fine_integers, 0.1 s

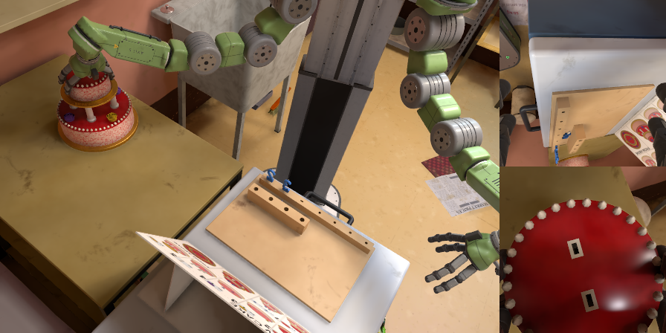R 328 -751 197, -31 -40 -86, -79 61 0, 125, tips 18 -71 147, 18 70 147, -18 68 147, -18 -68 147. L 577 344 115, 10 -58 -81, 95 -19 25, 126, tips 19 74 146, 18 -74 146, -18 -74 146, -18 74 146. Base. Camera 1152 -87 990, -63 -9 -77, -26 96 10
32770,-75124,19691,11660,-23786,3202,12496,1823,-7084,14723,1842,7012,14724,-1842,6828,14724,-1842,-6816,14714,57710,34367,11487,20405,15521,-3838,12610,1864,7439,14630,1842,-7373,14641,-1842,-7413,14634,-1842,7425,14631,0,0,0

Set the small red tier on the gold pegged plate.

32847,-75050,19395,11658,-23784,3218,11031,1871,-5923,15074,1842,5419,15128,-1842,4632,15122,-1842,-4741,15087,57700,34369,11488,20389,15511,-3853,12610,1863,7477,14639,1842,-7365,14647,-1842,-7357,14616,-1842,7367,14614,-2,-3,-3
